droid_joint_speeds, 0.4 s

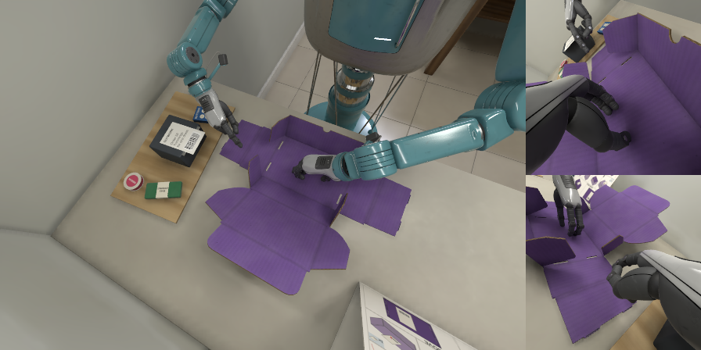R joints 26 42 -20 93 76 -65 -16, 478 -236 52, -18 32 -93, 81 58 4, 0, tips 33 78 95, 29 110 122, 5 41 64. L joints 56 23 -64 78 74 -57 -39, 500 37 17, 1 -1 -100, -19 98 -1, 42, tips 16 -20 123, 21 -77 125, 4 -78 125. Torso joints 302. Base. Camera 753 84 657, -28 -26 -93, -48 87 -10

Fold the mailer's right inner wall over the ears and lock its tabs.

[-0.19, 0.34, 0.04, 0.33, -0.17, 0.05, -0.30, 1.00, 0.000, 0.000, 0.000, 0.000, 0.000, 0.000, 0.000, 0.000, 0.000, 0.00, 0.00, 0.00, 0.00, 0.00, 0.00, 0.00, 0.48, 0.000, 0.000, 0.000, 0.000, 0.000, 0.000, 0.000, 0.000, 0.000, 0.000, 0.000, 0.000, 0.000]
